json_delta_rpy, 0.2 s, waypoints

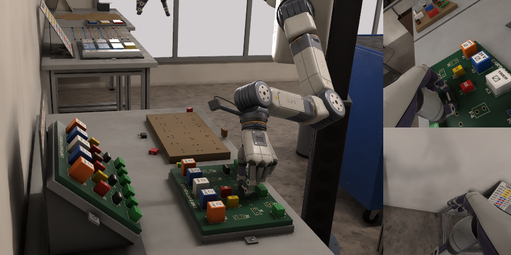R 614 -64 327, 0 0 -100, 100 0 0, 96, tips 15 -12 123, 21 106 124, 4 106 125, -13 107 122, -28 104 102. L 176 813 42, 16 8 -98, 42 -91 -1, 11, tips 15 -30 124, 15 -65 125, 6 -45 62, -10 -42 56, -22 -42 51. Base. Camera 149 1815 554, 14 -93 -35, -99 -17 4

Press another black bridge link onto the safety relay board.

{"right": {"position": {"x": 0.0, "y": 0.2, "z": 0.0}}, "left": {"position": {"x": 0.0, "y": 0.0, "z": -10.0}, "rotation": {"roll": -0.1, "pitch": 0.0, "yaw": 0.0}, "grip": 0.00, "thumb": {"thumb_x": 1.1, "thumb_y": -13.3, "thumb_z": -3.8}, "index": {"index_x": 1.7, "index_y": 12.6, "index_z": -3.7}, "middle": {"middle_x": 0.0, "middle_y": 0.8, "middle_z": 0.6}, "ring": {"ring_x": -0.1, "ring_y": -0.2, "ring_z": -0.2}, "little": {"little_x": 0.5, "little_y": 0.4, "little_z": 0.8}}, "base": {"forward": 0.0, "left": 0.1, "turn_left": 0.0}}
